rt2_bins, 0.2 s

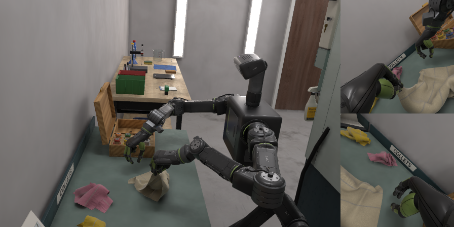R 537 7 74, -2 11 -99, 94 34 2, 19, tips 15 30 124, 24 63 125, 6 64 125, -10 40 66, -21 39 59. L 442 212 142, 31 -18 -93, -90 25 -35, 0, tips 14 -42 124, 23 -45 124, 6 -46 125, -10 -43 56, -22 -42 51. Base. Camera 484 1286 792, -7 -93 -35, -100 5 7

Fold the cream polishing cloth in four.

0 129 144 119 122 130 152 204 128 128 128 128 128 128 128 128 128 128 128 128 128 128 128 128 128 128 128 128 128 255 128 128 128 128 128 128 128 128 128 128 128 128 128 128 128 128 128 128
